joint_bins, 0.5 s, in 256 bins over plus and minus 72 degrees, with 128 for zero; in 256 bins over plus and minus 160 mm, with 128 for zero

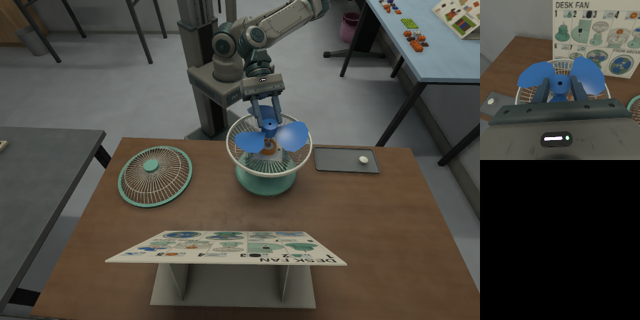R joints -34 64 -102 119 115 62 106, 577 -282 993, 73 -40 -55, -48 -88 1, 42. Torso joints 392. Base. Camera 874 -643 1430, -46 39 -79, 68 74 -3

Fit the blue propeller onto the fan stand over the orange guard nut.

128 129 130 129 130 128 126 74 128 128 128 128
